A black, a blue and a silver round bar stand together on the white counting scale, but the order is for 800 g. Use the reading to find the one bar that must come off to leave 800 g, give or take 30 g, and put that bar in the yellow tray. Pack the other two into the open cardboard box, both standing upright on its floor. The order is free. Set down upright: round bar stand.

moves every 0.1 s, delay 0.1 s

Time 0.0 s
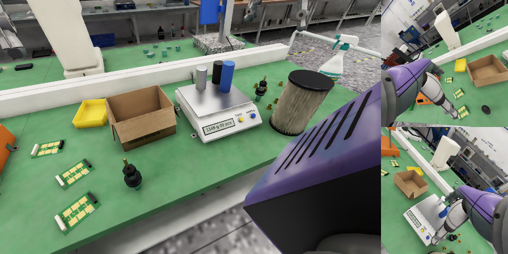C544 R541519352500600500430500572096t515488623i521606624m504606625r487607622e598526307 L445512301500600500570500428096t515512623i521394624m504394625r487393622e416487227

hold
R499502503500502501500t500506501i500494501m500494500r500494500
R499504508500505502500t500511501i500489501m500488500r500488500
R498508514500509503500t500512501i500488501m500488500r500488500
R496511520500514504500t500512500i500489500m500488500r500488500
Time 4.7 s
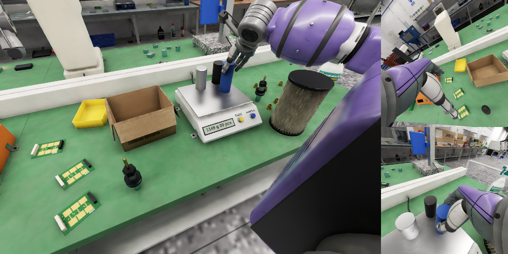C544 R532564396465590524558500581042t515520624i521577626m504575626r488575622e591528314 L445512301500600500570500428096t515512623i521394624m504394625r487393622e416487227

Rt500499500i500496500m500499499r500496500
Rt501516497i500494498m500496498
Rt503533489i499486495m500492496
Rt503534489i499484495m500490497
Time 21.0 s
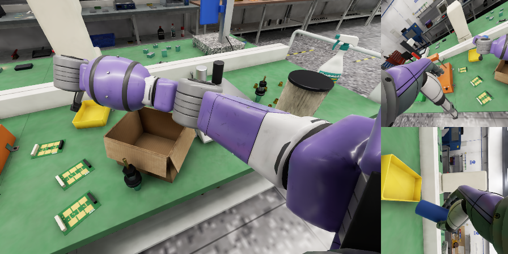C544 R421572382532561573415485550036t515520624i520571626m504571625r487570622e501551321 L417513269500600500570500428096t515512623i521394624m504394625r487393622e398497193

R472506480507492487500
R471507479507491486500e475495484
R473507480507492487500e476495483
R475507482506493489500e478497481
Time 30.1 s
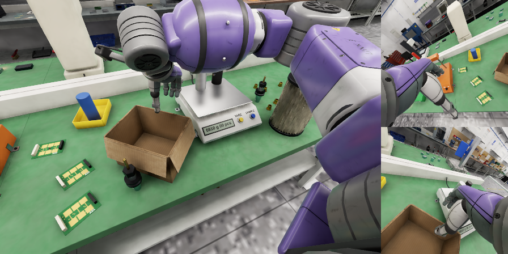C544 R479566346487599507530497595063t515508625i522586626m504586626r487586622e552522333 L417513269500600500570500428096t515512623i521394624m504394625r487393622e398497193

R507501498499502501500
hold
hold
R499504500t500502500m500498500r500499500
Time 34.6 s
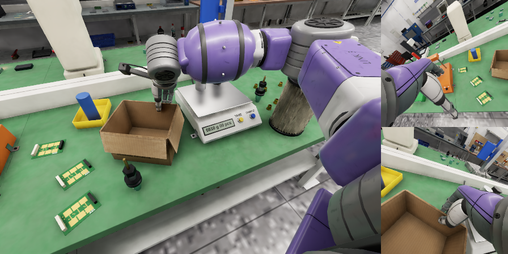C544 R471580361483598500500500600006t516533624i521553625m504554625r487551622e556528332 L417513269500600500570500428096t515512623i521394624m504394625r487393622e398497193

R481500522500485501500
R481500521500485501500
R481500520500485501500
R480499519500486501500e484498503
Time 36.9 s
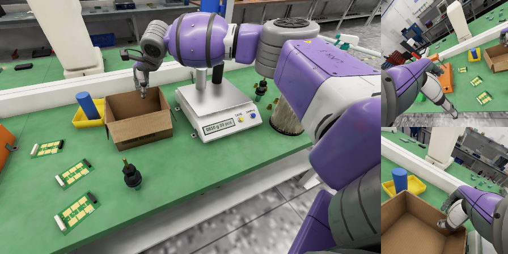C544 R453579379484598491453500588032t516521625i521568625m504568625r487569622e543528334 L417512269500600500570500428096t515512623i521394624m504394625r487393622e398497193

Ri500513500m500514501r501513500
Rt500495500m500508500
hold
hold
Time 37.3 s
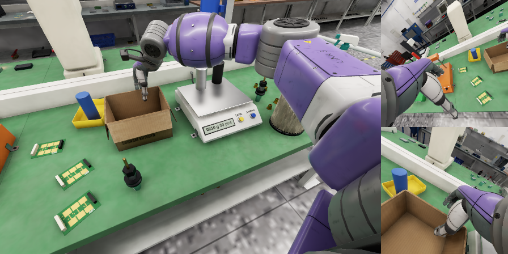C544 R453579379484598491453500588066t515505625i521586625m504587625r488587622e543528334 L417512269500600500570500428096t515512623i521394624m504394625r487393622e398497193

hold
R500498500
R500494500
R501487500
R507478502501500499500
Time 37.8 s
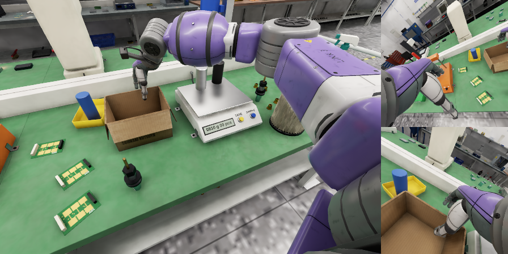C544 R453578379484598491453500588066t515506625i521587625m503587625r488588622e543527334 L417512269500600500570500428096t515512623i521394624m504394625r487393622e398497193

R515469506501499499500
R528468511501499498500e520487497 L500500500
R539473514501498497500e525487496
R546480517502497496500
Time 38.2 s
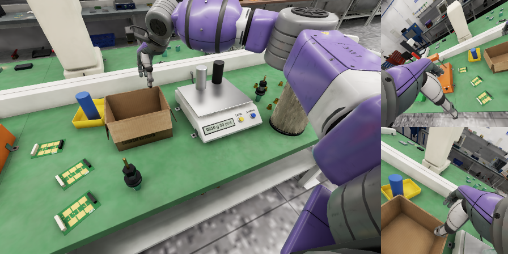C544 R461566382486599492452500588066t515506625i521587625m504587625r488588622e547524333 L417512269500600500570500428096t515512623i521394624m504394625r487393622e398497193

R548486518503497496500
R549490519503497495500
R549491518503497495500
R550493518503497495500
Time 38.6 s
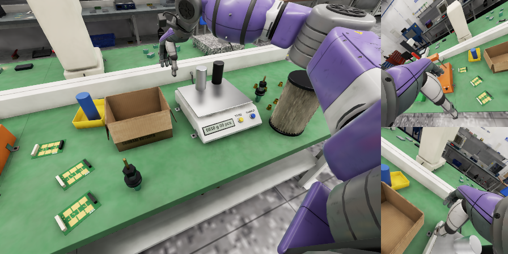C544 R481561390493600496448500585066t515506625i521587625m504587625r488588622e559522331 L417513269500600500570500428096t515512623i521394624m504394625r487393622e398497193

R549495518503497496500
R546497518502498496500
R539499515501498496500
R528500510
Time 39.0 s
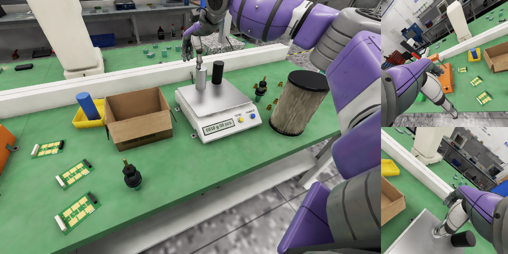C544 R501559397498600499445500583066t515506625i521587625m503587625r488588622e569524328 L417513269500600500570500428096t515512623i521394624m504394625r487393622e398497193

R517501506501499499500
R508501503
R502500501
hold
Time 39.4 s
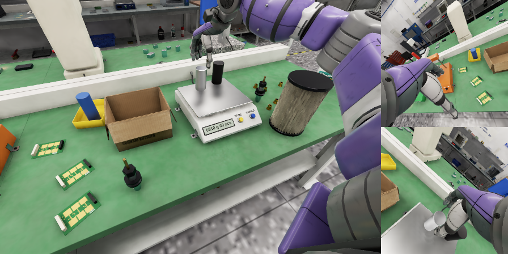C544 R507559399500600500444500583066t515506625i521587625m504587625r488588622e572524326 L417513269500600500570500428096t515512623i521394624m504394625r487393622e398497193

hold
R500505501
R500512501
R500522501e502502500
R500527502500501500500
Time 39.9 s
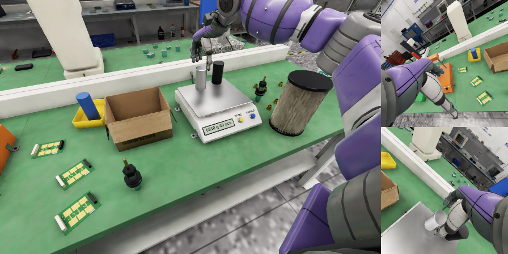C544 R507563400500600500444500583066t515506625i521587625m504587625r488588622e572525326 L417513269500600500570500428096t515512623i521394624m504394625r487393622e398497193

R500524502
R500518501
R500508500
hold
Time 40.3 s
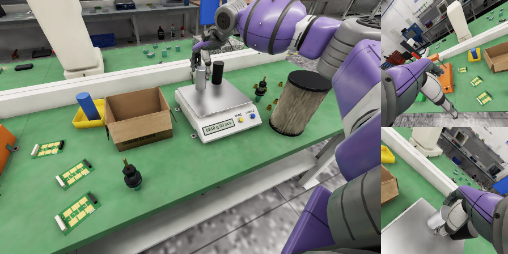C544 R507572400500600500444500583067t515506625i521587625m504587625r488588622e572526326 L417513269500600500570500428096t515512623i521394624m504394625r487393622e398497193

R500500500
hold
Rt500502500i500497500m500497500r500498500
Rt500507500i500492500m500492500r500493500
Rt500511500i500488500m500488500r500489500
Rt500510500i500488500m500488500r500488500
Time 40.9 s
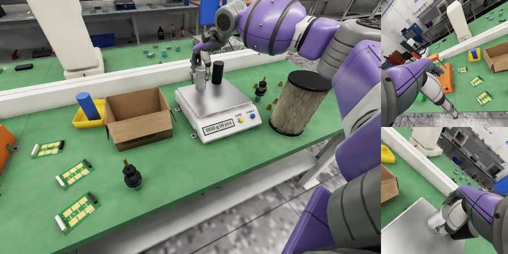C544 R507572400500600500444500583057t516510625i521581625m504582625r488583622e573527326 L417513269500600500570500428096t515512623i521394624m504394625r487393622e398497193

Rt500510500i500488500m500488500r500488499
Rt499510500i500488500m500488500r500487499
Rt499503500i500499500m500499500r500494500
Rt501515496i499492497m501498498r500497500
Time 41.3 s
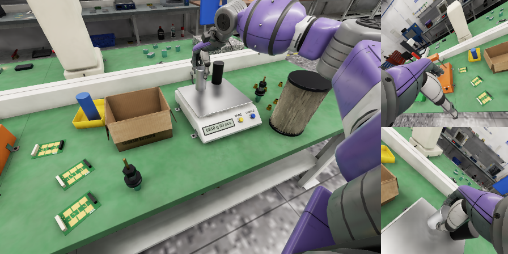C544 R507572400500600500444500583038t515517625i522571626m503570626r488568621e573527326 L417513269500600500570500428096t515512623i521394624m504394625r487393622e398497193

Rt503532490i499484495m501494497
Rt505543483i499476492m501488496
R500499500t504540484
R500496500t504541483i498472490m500485495r500497500
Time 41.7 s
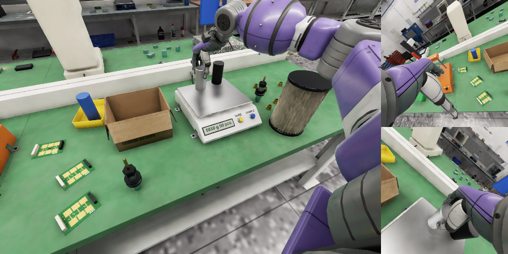C544 R507572400500600500444500583036t515521624i522572625m504571625r488567621e573527326 L417513269500600500570500428096t515512623i521394624m504394625r487393622e398497193

R500491501i498472491
R500483501
R499474500
R499469499
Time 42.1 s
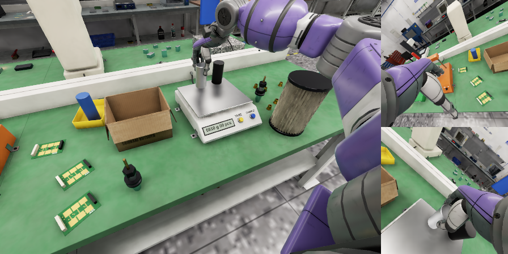C544 R507568400500600500444500583035t516522624i520572626m503571625r488564621e572526326 L417513269500600500570500428096t515512623i521394624m504394625r487393622e398497193

R499468500500499500500
R500477500
R500485500
R500493499
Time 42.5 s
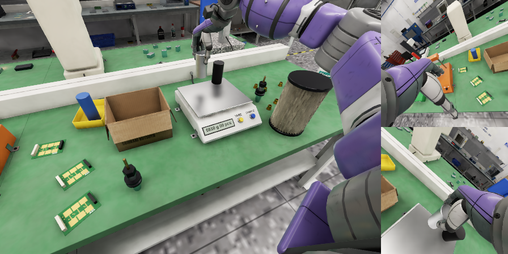C544 R507558400500600500444500583035t516522624i520572626m503571625r488564621e571524327 L417513269500600500570500428096t515512623i521394624m504394625r487393622e398497193

hold
hold
hold
R496497496500499500500
R490497490500497500500
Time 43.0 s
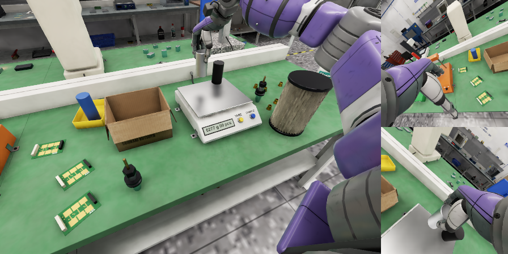C544 R507557400500600500444500583035t516522624i520572626m503571625r488564621e571523327 L417513269500600500570500428096t515512623i521394624m504394625r487393622e398497193

R480495481500493500500
R472494474500489500500t503540484i500470490m502484495e498496501 Le500500499
R465493468500484500500e495495502
R463493466500482500500e492496503
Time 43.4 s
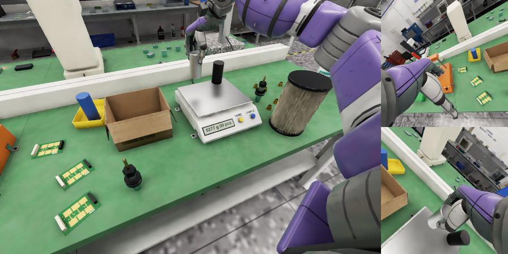C544 R500556394500600500436500577035t516522624i521572626m503571625r488564621e570523327 L417513269500600500570500428096t515512623i521394624m504394625r487393622e398497193

R464494466500481500500e490497504
R466495468499481500500e489497504
R466495468499481500500e488497504
R466496469500481500500e486498505
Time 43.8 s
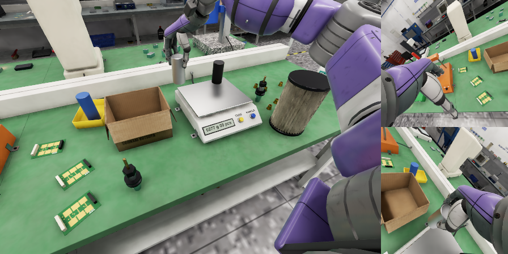C544 R485554380501600500418500558035t515522624i522572626m504572626r488564621e567521328 L417513269500600500570500428096t515512623i521394624m504394625r487393622e398497193

R465497467500481501500e484498505
R464500466500481500500e482498506
R466503467500483500500e481499505
R468506470500486500500e481500505
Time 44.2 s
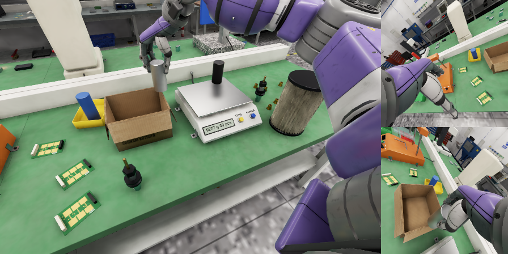C544 R471553366501600500406500534035t515522624i522572626m504572626r488564621e560520330 L417513269500600500570500428096t515512623i521394624m504394625r487393622e398497193

R477507479499491500500e487502503
R485506486499495500500e491501502
hold
R499499498500500501500t505540484i498471490m501483493
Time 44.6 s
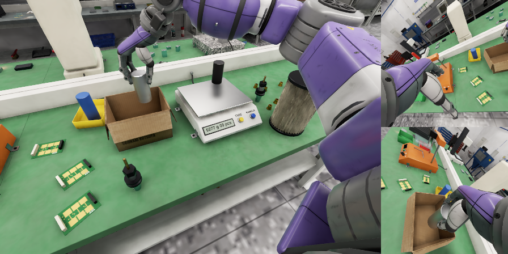C544 R461556357501600500402501519035t515522624i522572626m504572626r488564621e554521332 L417513269500600500570500428096t515512623i521394624m504394625r487393622e398497193

hold
hold
hold
hold
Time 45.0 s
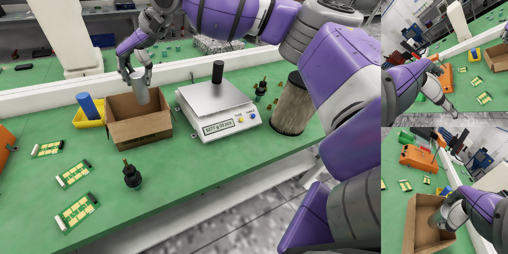C544 R460557356500600500402500519035t515522624i523572626m505571626r488564621e554521332 L417513269500600500570500428096t515512623i521394624m504394625r487393622e398497193

R500503500
R500510500
R500522500t506540484
R500532500
R500541499
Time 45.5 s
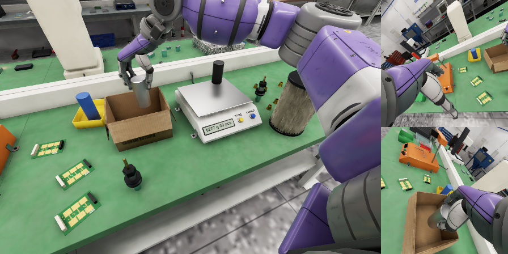C544 R460562357500600500402500519035t515522624i523572626m505571626r488564621e555523332 L417513269500600500570500428096t515512623i521394624m504394625r487393622e398497193

R500546500e502514500
R500545500e501512500
R500540500
R500528499
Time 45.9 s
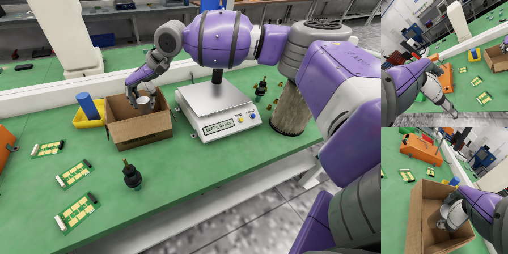C544 R460580357500600500402500519035t517521624i523572626m505571625r488564621e555529332 L417513269500600500570500428096t515512623i521394624m504394625r487393622e398497193

R500519500
R500510500
R500506500
R501504499500499499500
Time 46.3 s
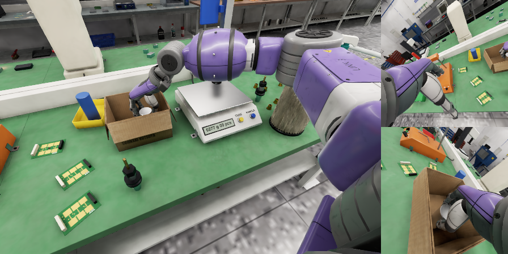C544 R460589357500600500402500519035t517521624i523572626m505571625r488564621e555532332 L417513269500600500570500428096t515512623i521394624m504394625r487393622e398497193

hold
R500504500500500499500
hold
R501504499
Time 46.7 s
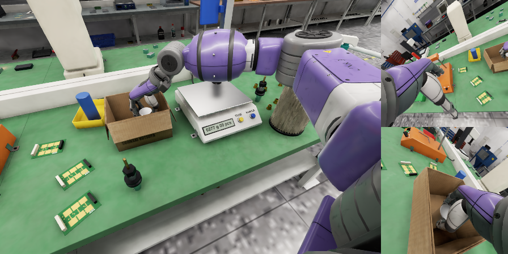C544 R460589357500600500402499519035t517521624i523572626m505571625r488564621e555532332 L417513269500600500570500428096t515512623i521394624m504394625r487393622e398497193

hold
R500499501500500500500
hold
hold
hold
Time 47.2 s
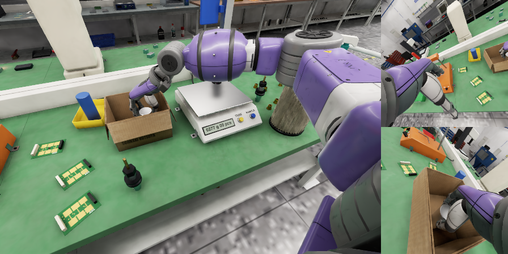C544 R460589357499600500402499519035t517521624i523572626m505571625r488564621e555532332 L417513269500600500570500428096t515512623i521394624m504394625r487393622e398497193

hold
R500498500
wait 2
R500499500
R500500500t502531490i498478493m500488496
Rt500511498i499492499m500496499
Rt500499500i500501500m500501500r500501500
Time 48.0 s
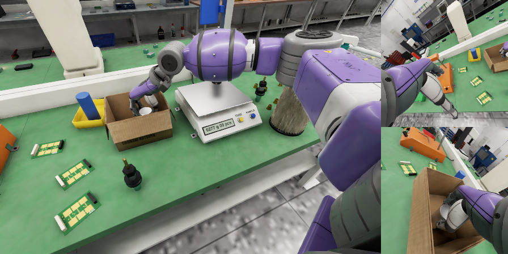C544 R460589357499600501402499519035t517521624i523572626m504571625r488564621e555532332 L417513269500600500570500428096t515512623i521394624m504394625r487393622e398497193

Ri500502500r500502500
Rt500499500i500502500m500502500r500503500
Rt500499500i500502500m500503500r500503500
Rt500495500i500505500m500506500r500507500
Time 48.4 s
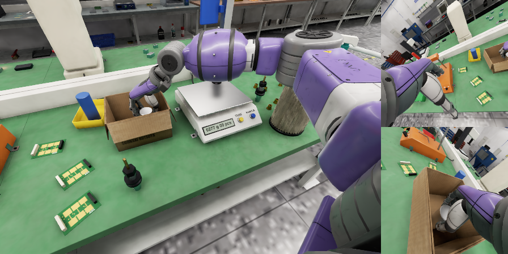C544 R460589357499600501402499519041t517517625i523574626m504573625r488566621e555532332 L417513269500600500570500428096t515512623i521394624m504394625r487393622e398497193

Rt499491499i499509499m500510500r500515500
Ri499509500m500510500r500516500
Rt499496500i499505500m500505500
hold
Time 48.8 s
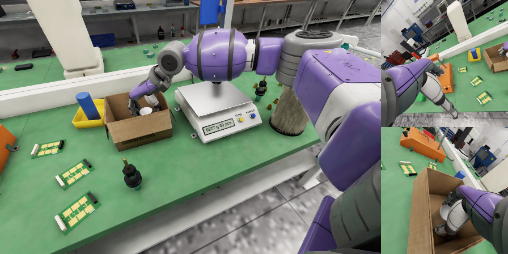C544 R460589357499600501402499519059t516509624i522583626m504583625r488582622e555532332 L417513269500600500570500428096t515512623i521394624m504394625r487393622e398497193

hold
Rt499501500
R500495500
R500487499
R501475500
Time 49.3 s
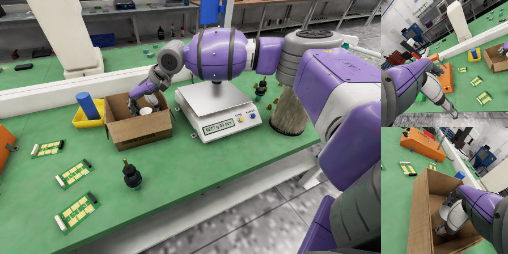C544 R460588357500600501402499519059t515510624i521584626m504584625r488584621e555532332 L417513269500600500570500428096t515512623i521394624m504394625r487393622e398497193

R503465502500501500500
R511460510500503500500
R521461518500505500500
R531469526500508500500
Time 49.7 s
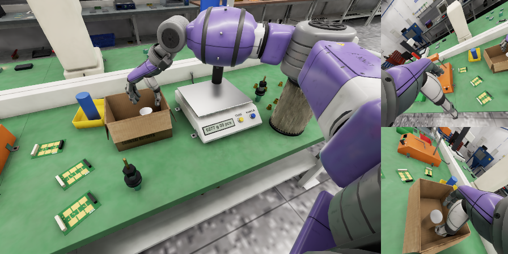C544 R463573359499600501402499522059t515510624i521584626m504584625r488584621e557528332 L417513269500600500570500428096t515512623i521394624m504394625r487393622e398497193

R536476531500511499500e519491494
R539482534500513499500e518492494
R539486534500515500500
R541489536500516500500
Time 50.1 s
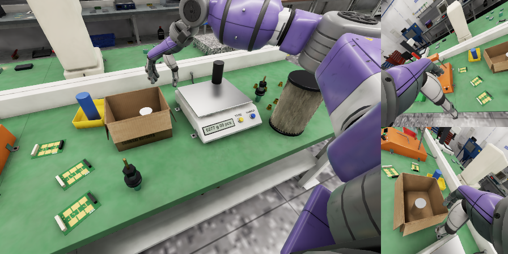C544 R478564372500600501407500537059t515510624i521584626m504584625r488584621e564525330 L417513269500600500570500428096t515512623i521394624m504394625r487393622e398497193

R541488536500516500500
R542489536500517500500
R541490534500517499500
R542492536500517499500
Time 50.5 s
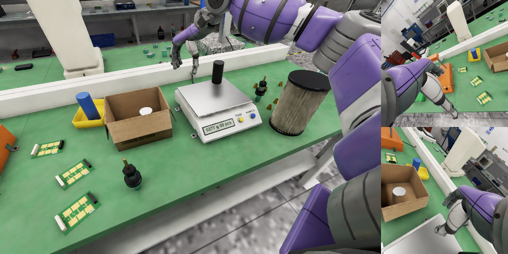C544 R495559387500600500418499558059t515510624i521584626m504584625r488584621e571525327 L417513269500600500570500428096t515512623i521394624m504394625r487393622e398497193

R541494536500516500500e504496499
R542497536500516500500e501497500
R541499535500514500500e499498501
R538503533500512499500e495499502
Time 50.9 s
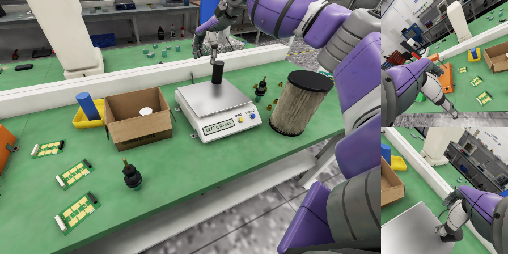C544 R512557402500600499434500575059t515510624i521584626m504584625r488584621e572524326 L417513269500600500570500428096t515512623i521394624m504394625r487393622e398497193

R533503529501510499500
R523504520501506499500
R515504513501504500500
R506502506
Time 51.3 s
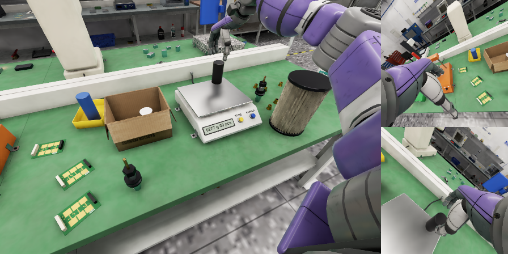C544 R525559412500600500444500583059t515510624i521584626m504584625r488584621e570524327 L417513269500600500570500428096t515512623i521394624m504394625r487393622e398497193

hold
hold
hold
hold
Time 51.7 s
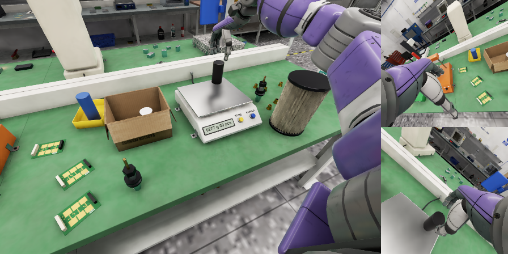C544 R525559413500600500444500583059t515510624i521584626m504584625r488584621e570524328 L417513269500600500570500428096t515512623i521394624m504394625r487393622e398497193

R500506500t500497500i500503500m500503500r500503500
R500512500
R500522500
R499527500
R499524499m500501500
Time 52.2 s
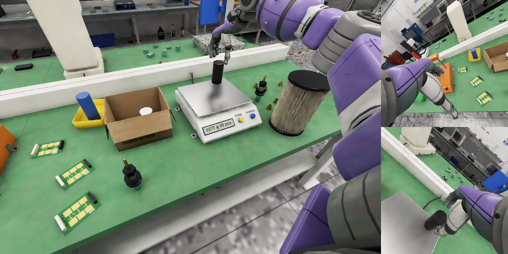C544 R525564413500600500444500583064t515507624i521586626m504586625r488587621e570525327 L417513269500600500570500428096t515512623i521394624m504394625r487393622e398497193

R500517499
R500509500
hold
hold
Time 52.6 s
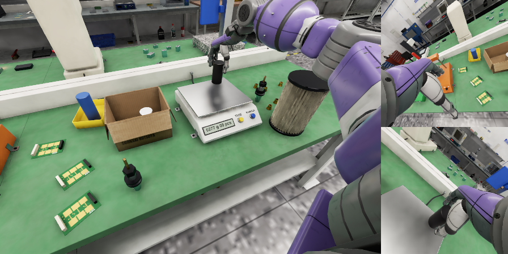C544 R525571413500600500444500583065t515507624i521586626m504587625r488587621e571528327 L417513269500600500570500428096t515512623i521394624m504394625r487393622e398497193

R500500500499500500500
hold
hold
Rt500504500i500499500m500497500r500497500
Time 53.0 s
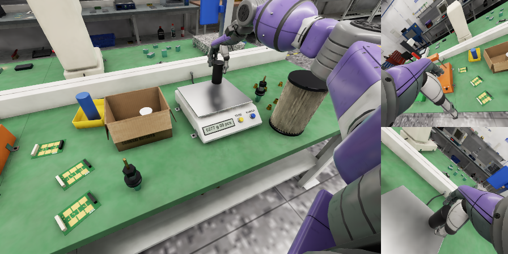C544 R525571413500600499444501583065t515507624i521586626m504587625r488587621e571527327 L417513269500600500570500428096t515512623i521394624m504394625r487393622e398497193

Rt500509500i500493500m500492500r500492500
Rt500513500i500489500m500488500r500488500
Rt500512500i500489500m500488500r500488500
Rt500510500i500488500m500488500r500488500
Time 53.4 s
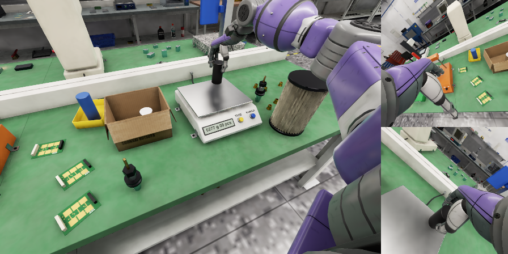C544 R525571413500600499444501583046t515517624i521578626m504577625r488577622e571527327 L417513269500600500570500428096t515512623i521394624m504394625r487393622e398497193

Rt500497500i500487500m500488500r500488500
Rt500506499i499496499m500498499r500496500
Rt502526493i499490496m500497497
Rt504544485i499485494m500495496
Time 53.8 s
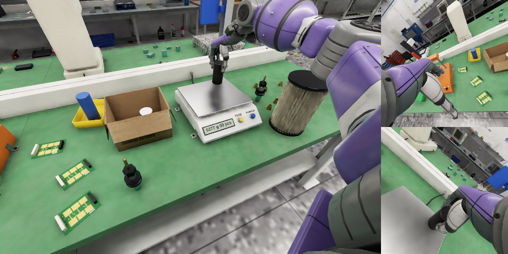C544 R525571413500600499444501583039t515517625i521570626m504571626r488566622e571527327 L417513269500600500570500428096t515512623i521394624m504394625r487393622e398497193

Rt503534489i499484495
R500499500t502528492i499481495m501487497r500498500
R500496500i499479495
R500491500i499480495
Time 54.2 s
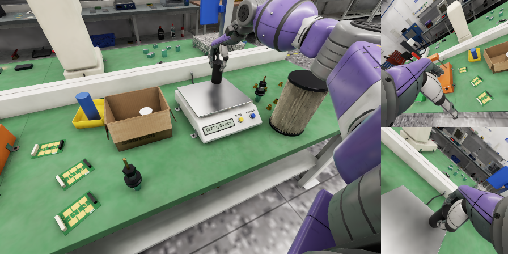C544 R525571413500600499444501583036t516523624i521573625m504574625r488567622e571527327 L417513269500600500570500428096t515512623i521394624m504394625r487393622e398497193

R500483500t502530490i499480495
R500475499t503535487i499478493m501486495
R500470500501499500500t503539485i499476493m501485495
R500471500t504541484i499475492m501484495
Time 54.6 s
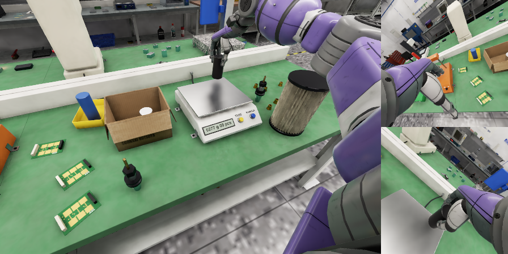C544 R525564413500600499444501583036t515522624i522572625m504573626r488566622e570526327 L417513269500600500570500428096t515512623i521394624m504394625r487393622e398497193

R500479500
R500487500t504540483
R500493500
hold
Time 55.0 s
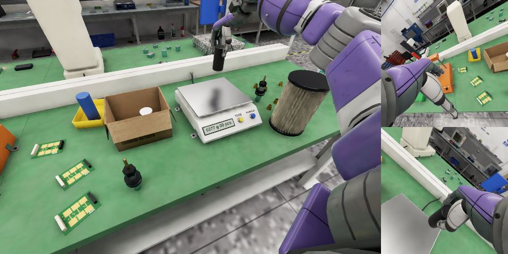C544 R525556413500600500443500582035t515523624i523572626m504574626r488566622e569524328 L417513269500600500570500428096t515512623i521394624m504394625r487393622e398497193

hold
hold
R494499496e504497499
R487498490500501500500e505498498
R476495482e507499498
